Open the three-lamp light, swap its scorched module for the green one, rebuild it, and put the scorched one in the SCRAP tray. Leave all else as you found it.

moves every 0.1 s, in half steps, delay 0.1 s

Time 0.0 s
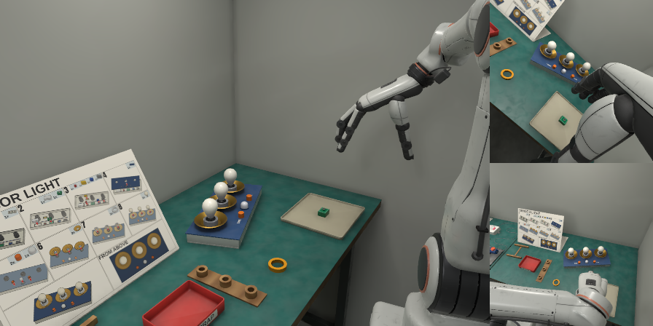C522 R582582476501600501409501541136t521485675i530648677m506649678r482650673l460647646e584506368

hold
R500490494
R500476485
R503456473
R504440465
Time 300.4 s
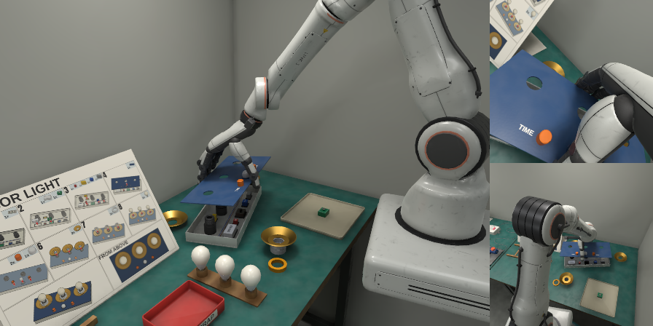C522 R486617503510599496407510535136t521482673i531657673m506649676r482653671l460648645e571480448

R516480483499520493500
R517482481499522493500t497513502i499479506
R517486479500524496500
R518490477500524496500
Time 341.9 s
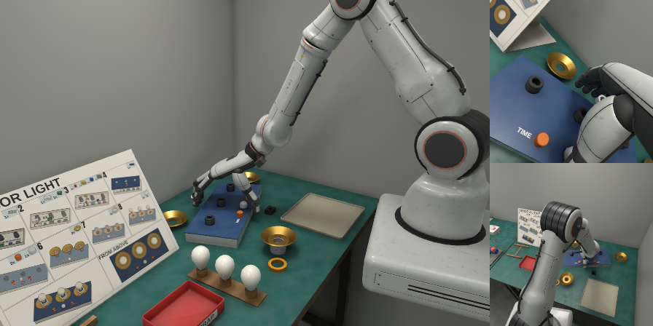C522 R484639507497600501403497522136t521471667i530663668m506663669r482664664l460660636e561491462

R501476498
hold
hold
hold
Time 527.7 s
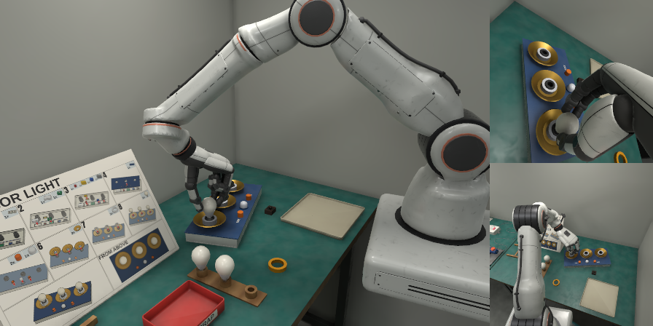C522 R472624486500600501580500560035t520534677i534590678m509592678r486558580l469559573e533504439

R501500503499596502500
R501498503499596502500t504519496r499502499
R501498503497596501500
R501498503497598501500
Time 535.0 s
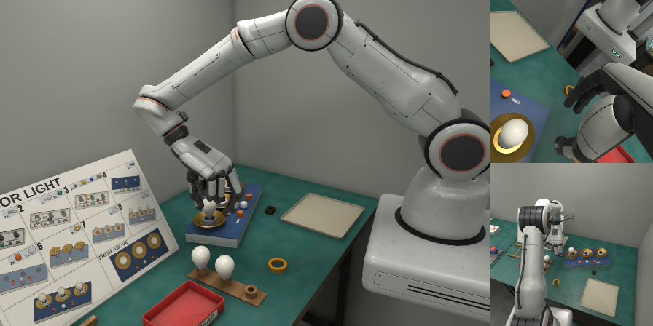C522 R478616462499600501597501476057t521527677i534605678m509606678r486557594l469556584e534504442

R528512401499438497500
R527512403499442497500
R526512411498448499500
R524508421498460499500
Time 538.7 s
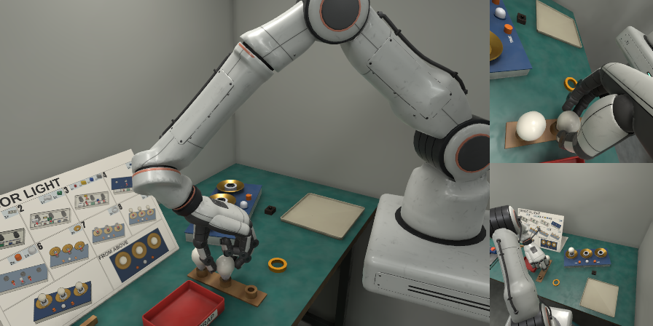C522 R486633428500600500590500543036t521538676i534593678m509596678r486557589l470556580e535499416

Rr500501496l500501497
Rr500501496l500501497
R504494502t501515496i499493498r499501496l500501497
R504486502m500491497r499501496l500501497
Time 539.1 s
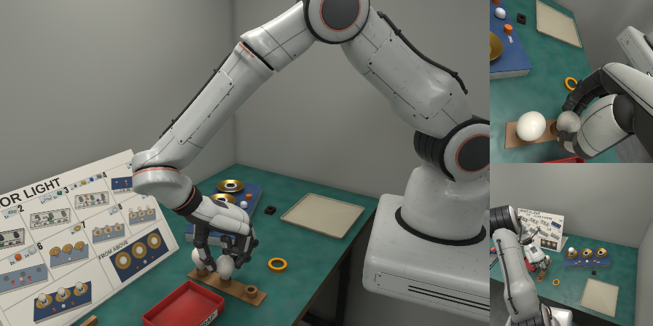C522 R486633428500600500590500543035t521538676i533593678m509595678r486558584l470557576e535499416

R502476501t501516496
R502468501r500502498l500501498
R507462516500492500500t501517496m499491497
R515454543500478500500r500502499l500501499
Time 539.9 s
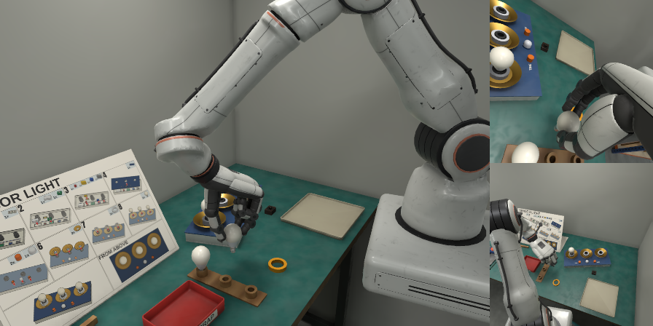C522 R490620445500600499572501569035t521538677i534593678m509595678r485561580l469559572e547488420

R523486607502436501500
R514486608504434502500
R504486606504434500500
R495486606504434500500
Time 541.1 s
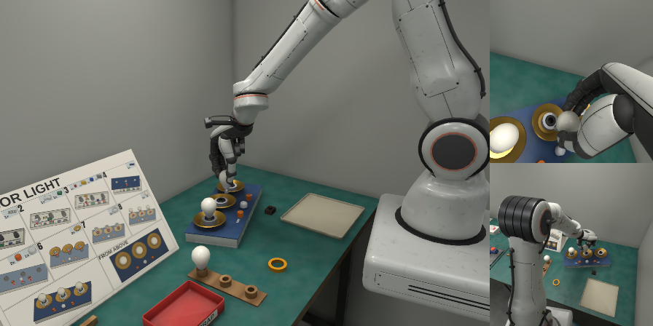C522 R483613509501600499451501587035t521538677i534593678m509595678r485561580l469559572e568479441

R489492528503490503500
R495496511
R501496503
R502496501
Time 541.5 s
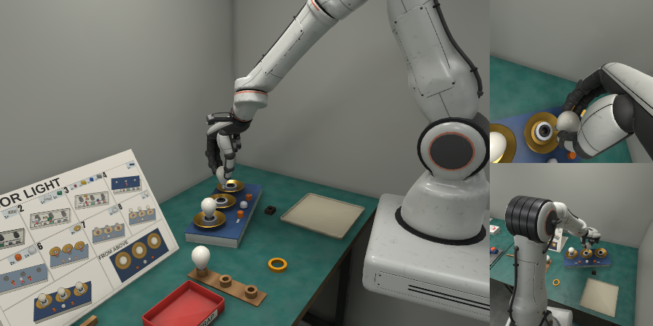C522 R480612514500600500446500584035t521538677i534593678m509595678r485561580l469559572e567480444

hold
R497506497t500516496i499493498m499491497
R494518489t500514497i499494499m500492498
R492526488t500513497i499495499
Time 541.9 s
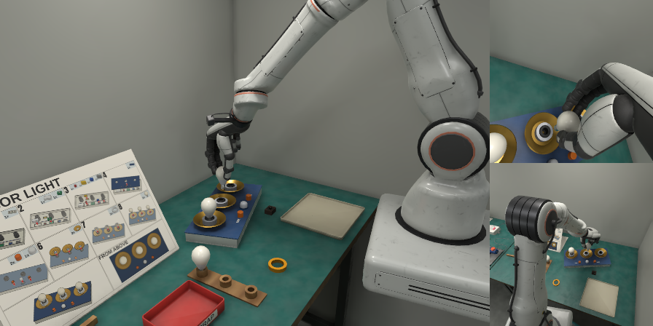C522 R480613514500600500446500584035t521538677i534593678m509595678r485561580l469559572e567480445

R493526491t500512497m500493498
R496522494
R499518497t500511498i500496499
R503514499
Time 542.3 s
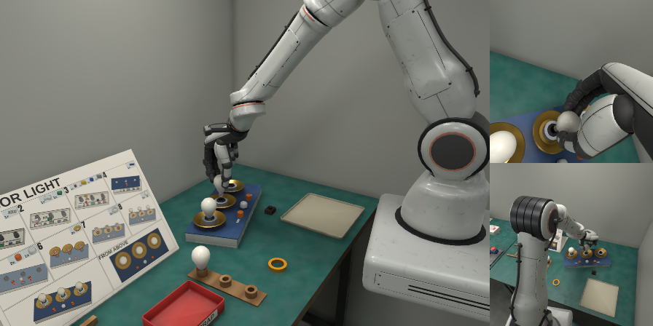C522 R478619512500600500446500584036t521537677i533593678m509595678r485561580l469559572e563482446

R503512499
R502508501t500511498m500494498
R501504503
R501504503
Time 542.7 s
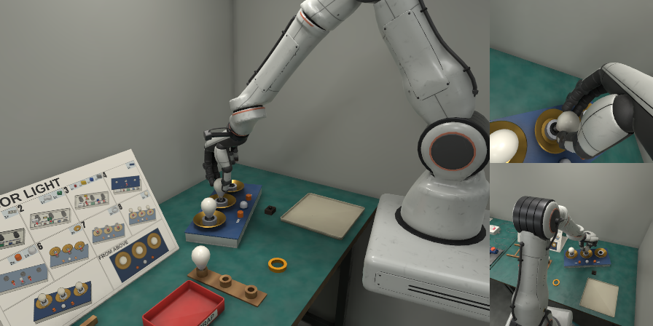C522 R478622512500600500446500584036t520537677i534593678m509595678r485561580l469559572e561484447

R500506500
R500504500t500511497i499497499
hold
hold
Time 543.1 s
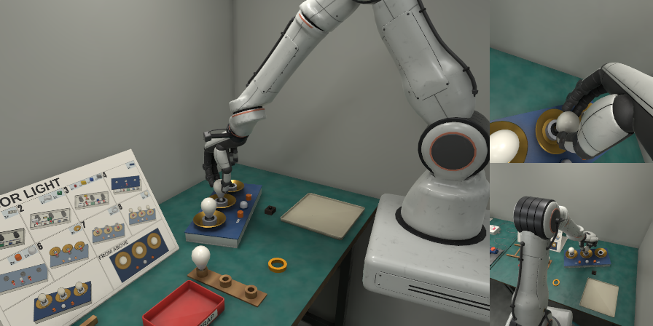C522 R478623512500600500446500584036t520536677i534592677m509595678r485561580l469559572e561484447

hold
R501502503500540500500t501514497i499497499m499494498
R502502505500580500500t502520496i499494499m499491497
R500502504500598500500t502521495
R501502503500600500500
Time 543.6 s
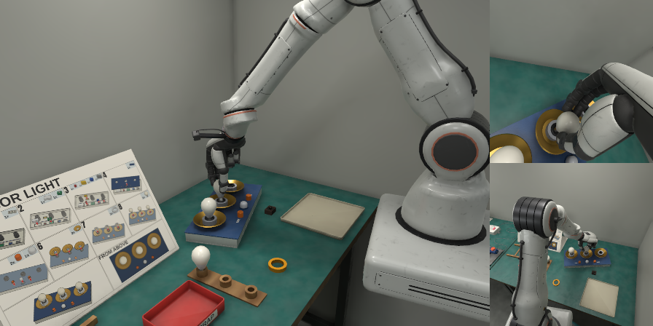C522 R478623512499600500472500596036t521536677i533592677m509594678r485561580l469559572e557486446

R501502503501600498500
R501502503499602497500
R502502501499600497500
R502502501499600497500
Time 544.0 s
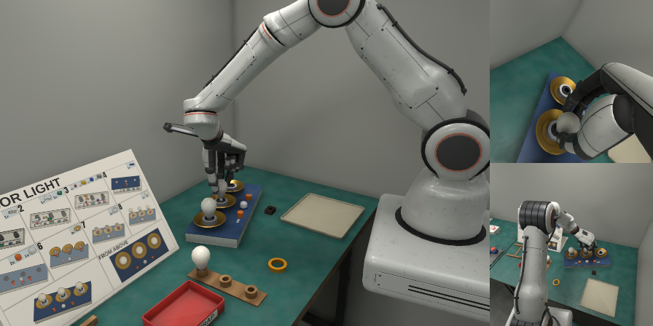C522 R478623513499600500547500588035t520536677i533591678m509594678r485561580l469559572e543496447

R504502502498600499500
R504502502498602499500
R504502502498600499500
R502502501497600501500
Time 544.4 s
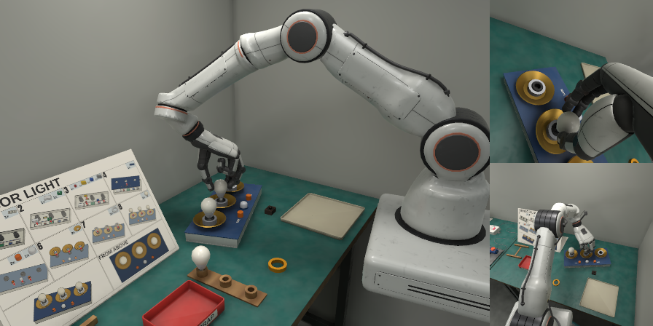C522 R478623514500600501595500531035t520537676i533592678m509594678r485561580l469559572e532514456

R502502501497600501500
R504502500497600501500i499493498
R504502500499600502500
R503502499498598504500
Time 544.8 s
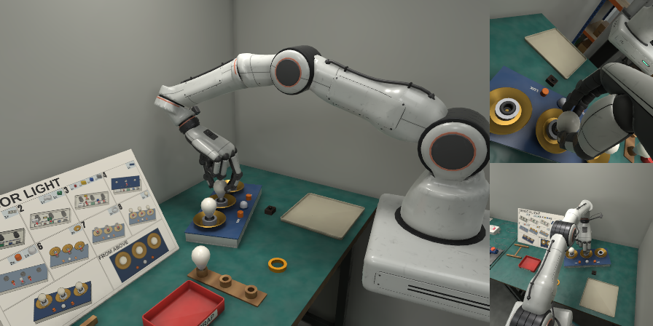C522 R479623513501600501590500457035t520538676i534592678m509595678r485561580l469559572e530531468

R503500499498596504500
R504500500497592503500t503517496i499493498m500491497
R503500499497564503500t501508499i500497499m500496499
R503500499498528504500t499500500i500501500m500501500
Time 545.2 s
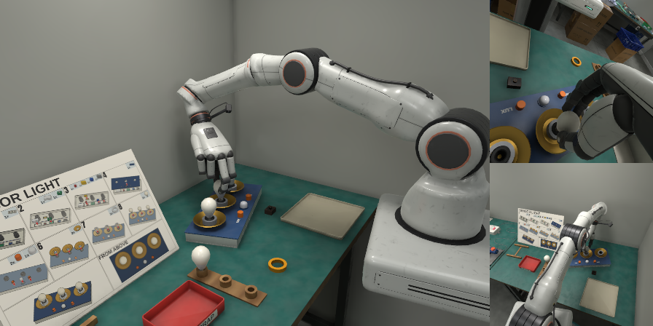C522 R479624513501600501539500408035t520538676i534592678m509595678r485561580l469559572e536531476

R502498501t500499500
R502494501t500499500i500502500m500502500
R502494501499474502500t500498500i500502500m500502500
R502496501500438500500t500496500i500504500m500503500
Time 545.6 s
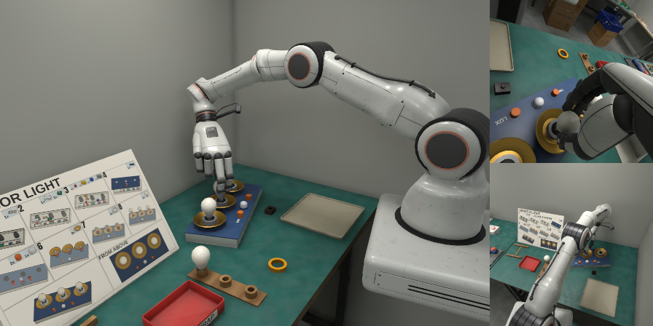C522 R479623513500600500528500404039t520536677i534595678m509598678r485561580l469559572e539528477

R498500499502414501500t501494500i500508500m500506500r501497504l501498505
R496500498503406499500m500505500r500497509l500498504
R499498497501402498500m500502500r500499507l501497508
R499498497502400496500r500499504l500499505
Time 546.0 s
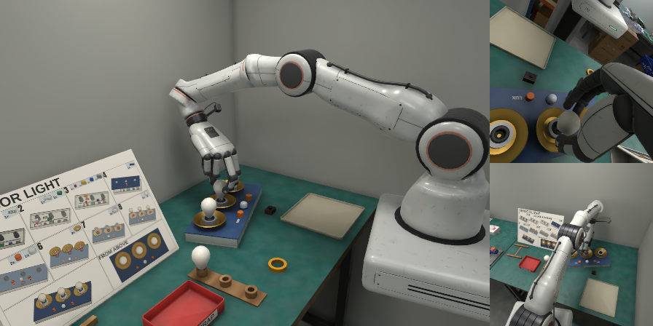C522 R479623514499600500576501434051t521530677i534602678m509603678r486558584l469558576e532533472

R501498498503398497500r500500503l500501504
R499498497503400499500r500500503l501500502
R499496497503398499500r500500503l501500502
R499496497503400499500r500500503
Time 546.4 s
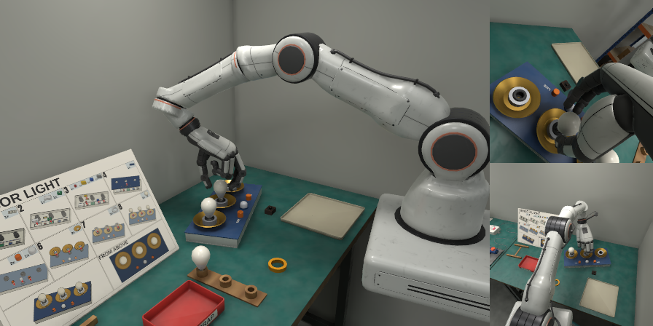C522 R479623514499600499600501505052t521530677i534603678m509603678r486558590l469557582e531521460

R500496496503400499500r500500503l500499502
R501496498503398499500r500499502
R502496496503400499500l501499501
R500496496502402501500
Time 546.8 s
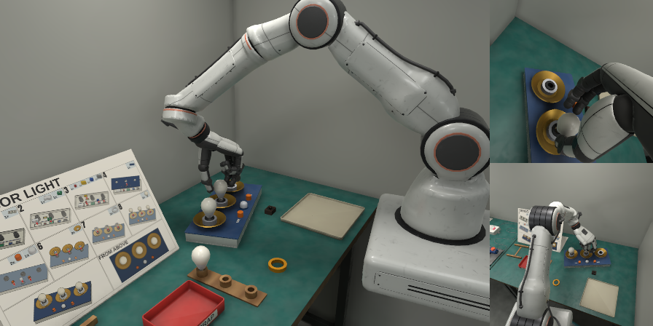C522 R478623514500600499568500573052t521530677i534603678m509603678r486557593l469556584e539502450

R500496496502400501500
R501496498502400501500
R502498496501402503500t501505500i500496500m500495500
R504498495499402502500
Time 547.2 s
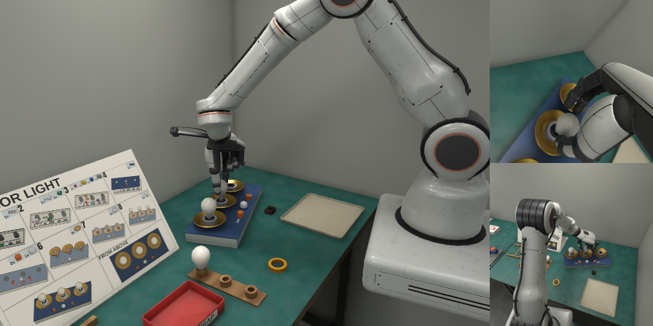C522 R478623514501600500500500600052t521530677i534603678m509603678r486557594l470555584e552489446

R505498493499418502500t501500500i500496500m500494500
R503496497501458503500t499499500i500496500m500494500
Ri500496500m500494500
Ri500496500m500494500
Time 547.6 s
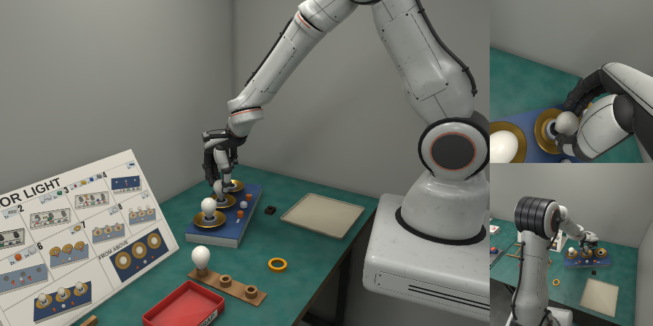C522 R478623513501600501446500584045t522531677i534598678m509596678r486557594l470555584e560484448

Ri500496500m500494500
Ri500496501m500500499
Ri500496500
R503500499499516502500i500494500
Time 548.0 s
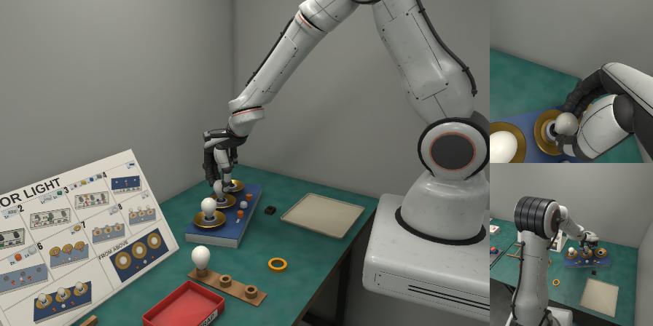C522 R478623513500600501446499584040t521531677i534593678m509592679r486557594l470555584e561484448

R502500501499554502500t500504499i499497499m500498499
R502498501500586500500t501511498i499495498m500495499r500501497l500501498
R500498500501598498500t502518497i499493498m500492498r500500496l501500496
R501500498499602497500t502520496i499492498m499491497r500500496l501501496
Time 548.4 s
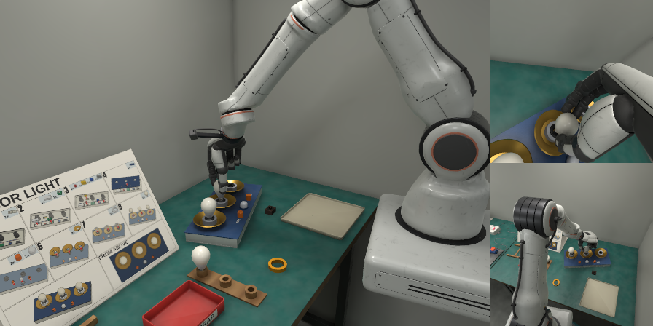C522 R478623513499600500480500598037t521532676i534589678m509592677r486557593l470556584e556486446

R500500500499600497500r500500496l501501496
R500500500499598497500t503520496i499492498m499490497r500500496l501501496
R500500500498600499500m500490497r500501496
R500500500500600500500r500501496l500501497
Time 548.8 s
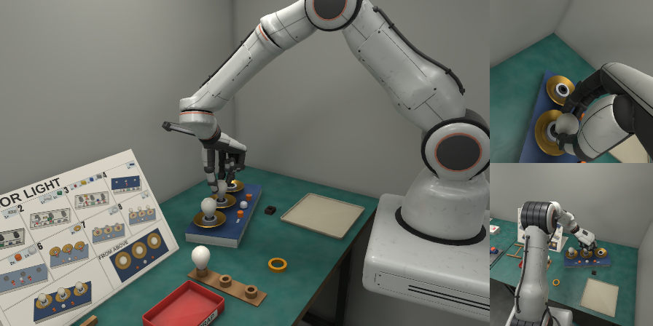C522 R478623514500600500553500585034t520534676i534588678m508591678r486557587l470557578e542498448

R500500500498600499500m500489496r500501496l500501497
R499500502498600499500
R499500502497600501500t504518496r499501497l500501497
R499500502499598502500
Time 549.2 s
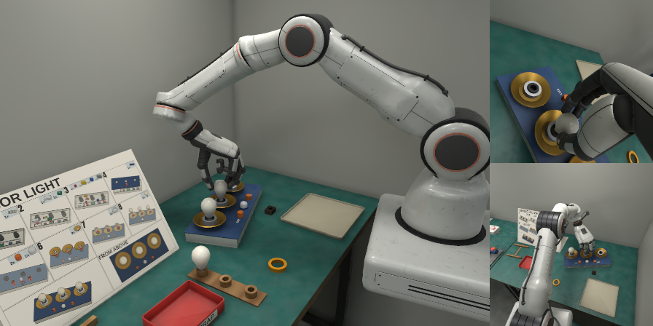C522 R479623514501600501597499524034t520535676i534588678m509592678r486558583l470558575e531516457

R499500502498600504500
R498500504498600504500i498491497m500487495r500502499l500501499
R500500504498600504500
R500500504498598504500
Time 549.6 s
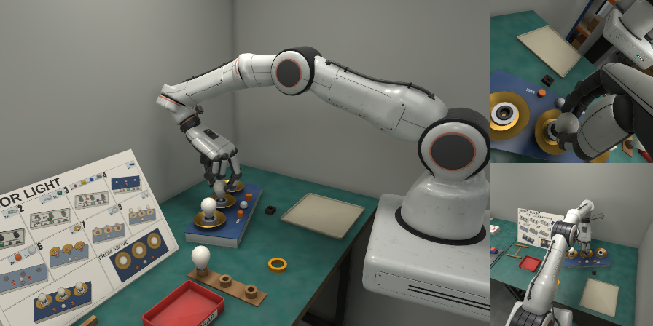C522 R479623513501600501587499451034t521536676i534590678m509593678r486559580l469559572e530532469

R501500503498592504500r499502499
R503498503498582504500t502512498i498492498m499490497r499501499
R502498505500552504500t500504499i499498499m500497499r500499500
R502498505500520504500t499500500i500501500m500501500
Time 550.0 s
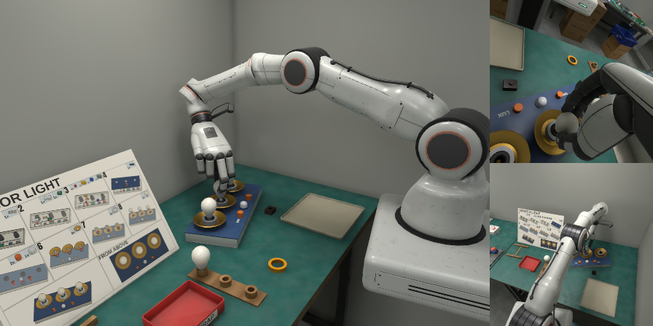C522 R479623513502600500535499406034t521536676i534590678m509593678r485561579l469560572e537531477

Rt500499500i500501500m500501500
R501500503501492503500t500498500i500501500m500501500
R502500501501460503500t500497500i500502500m500501500
R501500503502426501500t500494500i500507500m500506500r500500502l500499502
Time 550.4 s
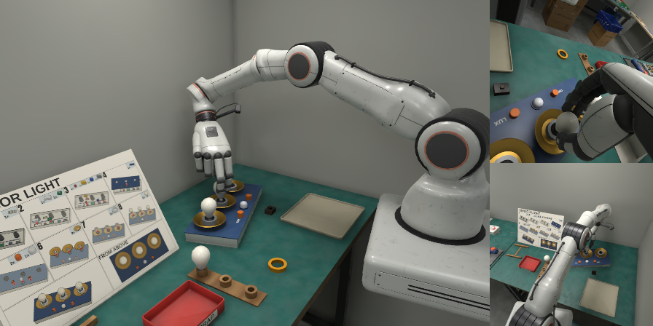C522 R479623513500600500529500404038t521535676i534592678m509596679r486560580l469560572e538529477

R499500502502408501500t500494500i500512499m500509499r500499503
R498500499501402498500t501497500r500498508l501497507
R498498499501400498500t501500500i499504500m500503500r500499506l502496506
R498498499503398499500m500499500r500499504l501498507
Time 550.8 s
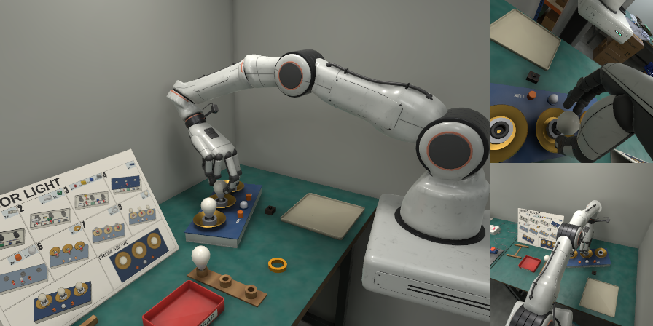C522 R479623514499600500580501440054t521529676i534604678m509604678r486558584l469558575e532533471

R503496499503398497500r500500503l501499505
R501496498503400497500i500499500r500500503l500501504
R498496499503400499500r500500503l500500503
R500496500503398499500r500500503
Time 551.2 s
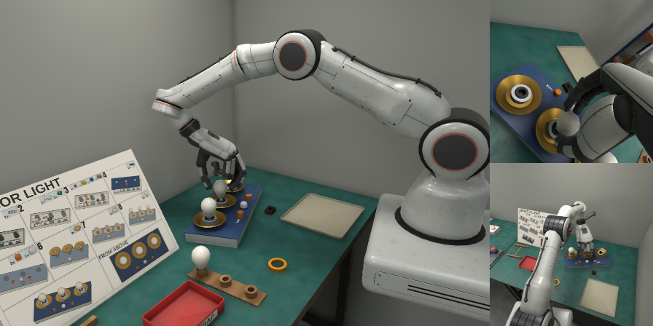C522 R479624514500600500599501512053t521530676i533603678m509603678r486558590l470555583e531519459

R501496498503398499500r500500503
R499496497502400501500l501500500
R499496497502400501500
R502496496502400501500
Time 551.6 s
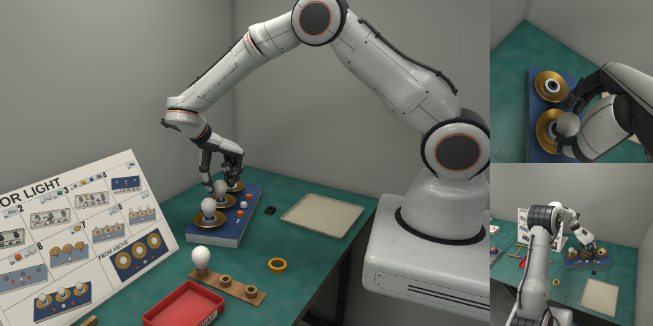C522 R478624514500600500563500578052t522530676i533603678m509603678r486558593l469555585e540501449

R502496496502400501500
R502496496502400501500t500501500i500498500m500498500
R502496496500402500500t500505500i500495500m500495500
R502498494499404502500
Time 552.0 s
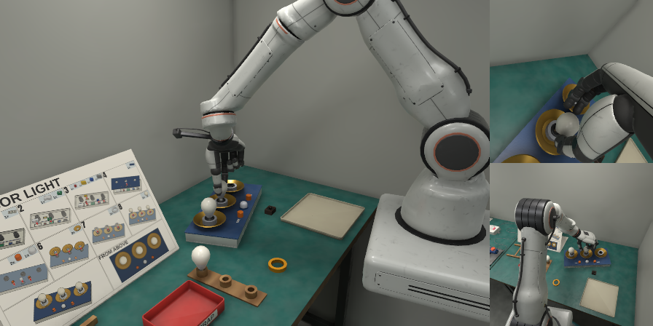C522 R478623513501600500492500600052t522530676i533603678m509603678r486558594l470556585e553488446

R504498495498434504500t500504500i500495500m500495500
R505496498499472502500t500499500i500495500m500495500
R500494500501494503500i500495500m500495500
Ri500495500m500495500
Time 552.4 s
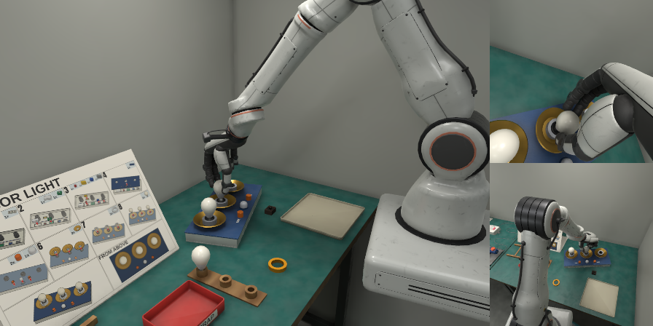C522 R478624512501600500446500584041t522534677i533596678m509596678r486558594l470556585e560484448

Ri500495500m500499500
Rt500503500i500499500
R503498499500502500500t500510498i499497498m500496498r500500498l500500498
R503498499500530500500t501515497i499494498m500493497r500500496l501500496
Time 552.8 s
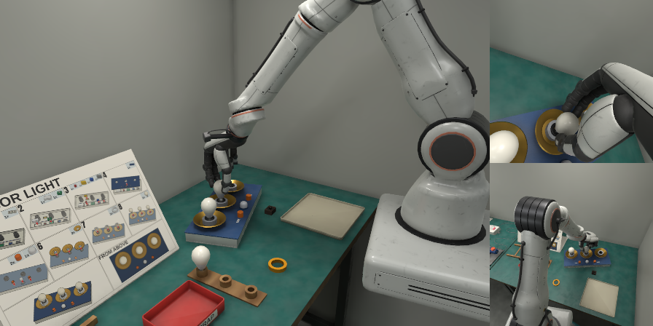C522 R478623512500600500446500584039t522533677i534593678m509594678r486558594l470555585e560484448

R502498501500570500500t501512498r500500496
R499498502500592500500t501513497r500500496l501501496
R499498502500600500500t501515497i499493498m500493498r500500496l501501496
R500498500500602500500t502518496i499493498r499500496
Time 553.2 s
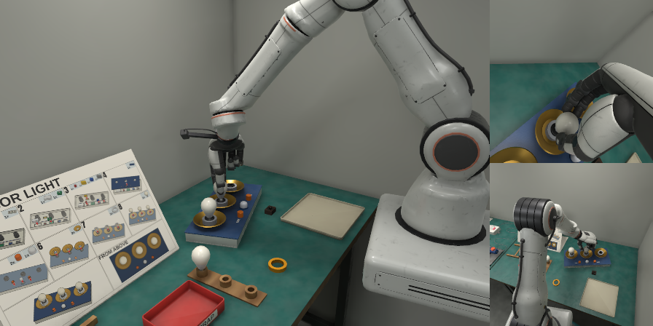C522 R478623513499600500496500600036t521534676i533591678m509592677r486557588l470556580e554487446

R500498500501602498500r499501496l500501497
R500498500499598497500t504520496i499492498m499491497r500501496l500501497
R500500500498600499500r500501496l500501497
R502500501498600499500t504519496r500501497l500501497
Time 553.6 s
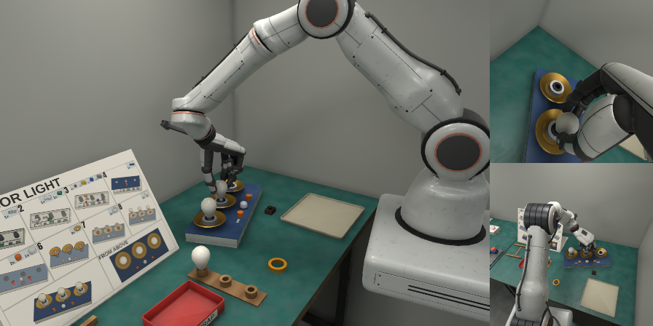C522 R478623513500600501567500574035t520535676i534591678m509592678r486558583l470558575e541499448

R501500503498600499500
R501500503497600501500i499491498r499502498l500501498
R502498501497600501500
R502500501497600501500
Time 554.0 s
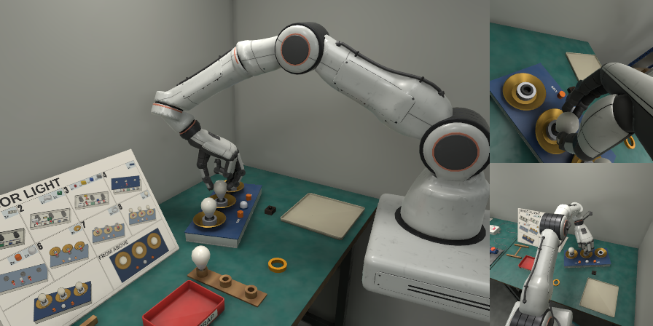C522 R479623513500600501600500507035t521536676i534591678m508593678r486560580l469559572e531517458

R502500501497600501500
R502500501499600502500
R502500501499600502500
R503500499498596504500
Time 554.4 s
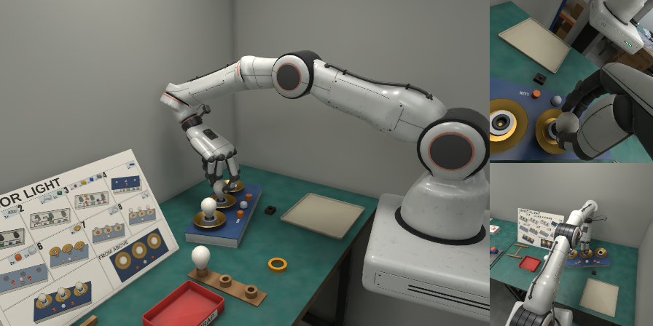C522 R479624513501600501577500436034t521537676i534591678m508593678r486560580l469559572e531533470

R503500499498592504500
R502498501498572504500t501509498i499495498m500495498
R502498501498536504500t500501500i500501500m500500501
Rt500499500m500501500
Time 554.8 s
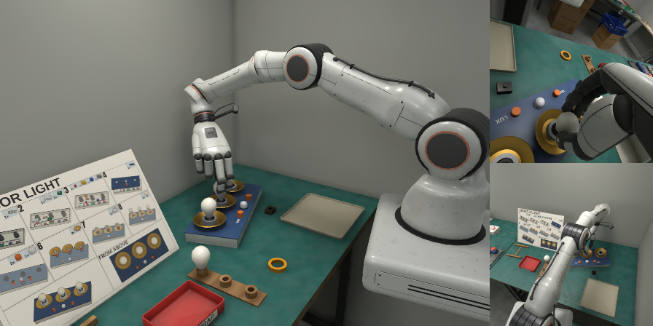C522 R479624513501600501528500404035t521536676i534592678m508594678r486560580l469559572e537530477

Rt500498500i500502500m500501500
R502500501499478502500t500498500i500502500m500502499
R501500503499442502500t500497500i500503500m500502500
R499500502500416500500t500494500i500510500m500509500r500500504l501498504
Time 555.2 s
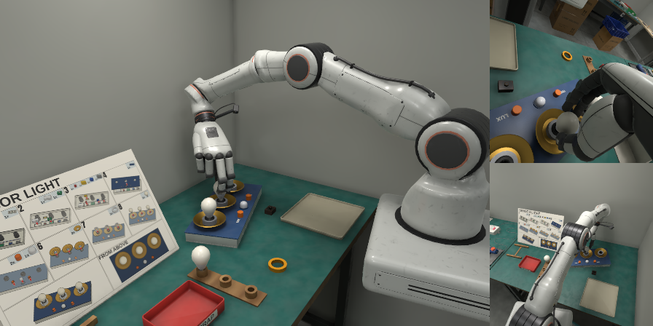C522 R480624513500600500539500408040t521534676i534595678m508596678r486560580l469559572e538529477

R498498499503404499500t500496500i500508500m500509500r500498505l500498505
R499500497503402499500m501507499r501496506l501498508
R499498497503400499500m501501500r500498507l501499506
R501498498503398497500m500498500r500500506l500500504
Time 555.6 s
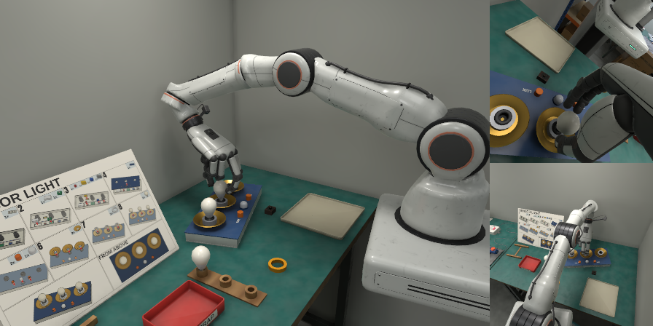C522 R479624514498600499590501456054t521530676i534603678m509606678r486557586l469556579e531532470

R501496498503398497500r500501505l500500502
R499496497503400497500r500500503l500500502
R499496497503400499500r500500503
R499496497501398498500l501500502
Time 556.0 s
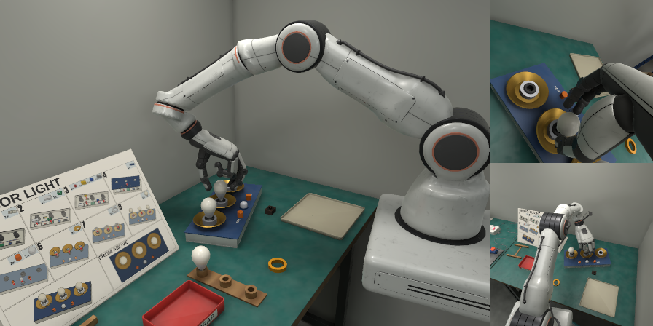C522 R478624514499600500595501531053t521529676i534603678m509603678r486557592l469556583e531517458

R501496498503400499500l501499501
R499498497502400501500l501499501
R500496496502400501500
R502496496502400501500
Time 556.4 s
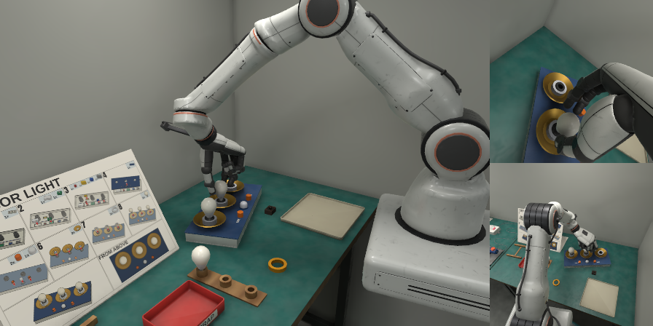C522 R478624513500600499539500592053t521529676i534603678m509603678r486557594l470555584e544496447

R502496496502398501500
R502498496501402503500t500504500i499495500m500496500
R502498496501404503500t500505500i499494500m500495500
R504498495499416502500i500494500m500495500
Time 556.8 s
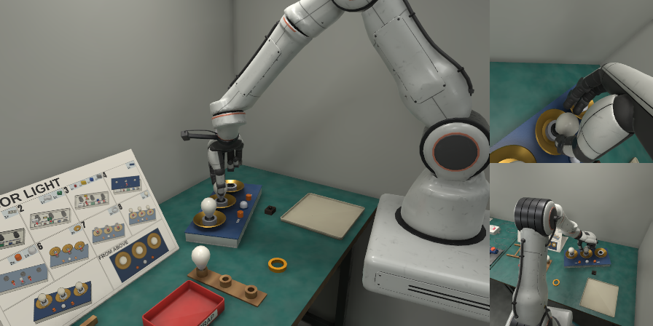C522 R478624513501600500474500597048t521531676i534600678m509601678r486557594l470555584e554487446

R504496495499452502500t500499500i500494500m500495500
Ri500494500m500495500
Ri500494500m500495500
Ri500499500m500495500
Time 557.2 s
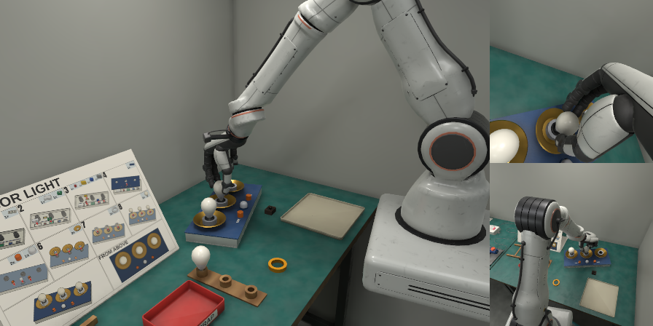C522 R478624512501600500446500584042t521531677i534594679m508595678r486557594l470555584e560484448

Rt500504499i500498499m500499499r500500499
Rt501511498i499495498m500497498r500500496l500501497
Rt501517497i499492498m500494497l501500496
R503498499500502500500t501517497i498491498m500492497r500500496l501501496
R502498501500534500500i498489497m500491497r500500496l501501496
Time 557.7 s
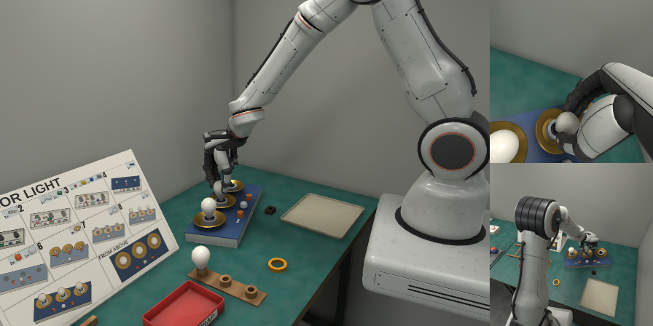C522 R478624512500600500446500584036t521536676i534592678m509594677r486557591l470556582e560484448

R501498503500574500500t501516497r500500496
R499498502500594500500r500501496l500501497
R499500502500600500500t501518496r500501496l500501497
R502500501501602498500
